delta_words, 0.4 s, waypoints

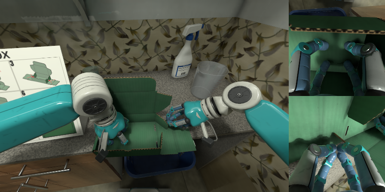R 97 347 220, -66 73 17, -55 -63 55, 7, tips 0 -10 123, 9 0 123, 0 10 123, -10 0 123. L -94 365 170, 5 100 6, -66 8 -75, 41, tips 0 26 125, 28 0 123, 0 -28 123, -28 0 123. Base. Head 0 45. Camera 383, 0 71 71, 100 0 0

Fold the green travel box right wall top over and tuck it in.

R left 31 up 4 near 19 tipaway 1 cw 3 tipright 10 close 1i502500501m500500500r500500500 L down 9 away 2 tipaway 1 cw 1 close 1t500499501i500500500m500500500r501500500 B500500500 E499500
